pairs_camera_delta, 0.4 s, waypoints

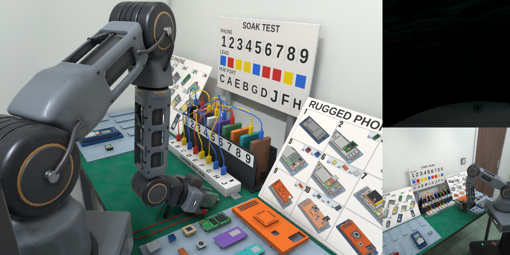R 47 185 800, 74 27 61, -52 -34 78, 15. Base. Camera 1307, 0 -92 -39

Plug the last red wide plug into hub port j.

position x=+3 y=-83 z=-21 rotation rx=-0.1 ry=+9.9 rz=+25.0 grip=-15 | base forward=+0 left=+0 turn_left=+0.1
